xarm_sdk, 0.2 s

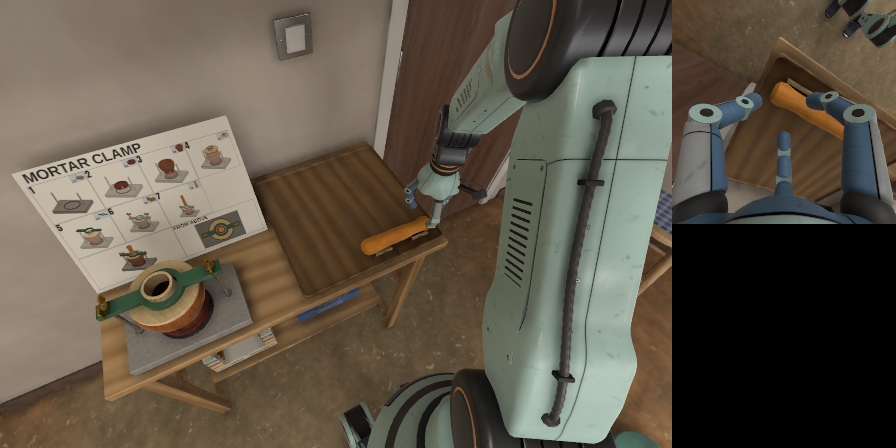R 398 -211 86, 0 -2 -100, -8 100 -2, 58, tips 0 -37 147, 32 18 147, -32 19 147. Base. Camera 39 183 706, 54 -22 -82, -38 -93 0
arm.set_servo_cartesian([398.4, -210.7, 85.9, -179.1, -0.3, -175.6])
arm.set_gripper_position(346)
arm.move_thumb(0.0, -36.8, 146.8)
arm.move_index(31.8, 18.3, 146.5)
arm.move_middle(-32.1, 18.7, 146.7)
base.move(0.0, 0.0, 0.0)

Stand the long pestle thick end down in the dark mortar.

arm.set_servo_cartesian([399.4, -211.0, 77.9, -179.1, -0.2, -175.6])
arm.set_gripper_position(343)
arm.move_thumb(0.0, -36.9, 146.8)
arm.move_index(31.9, 18.4, 146.5)
arm.move_middle(-31.6, 18.4, 146.6)
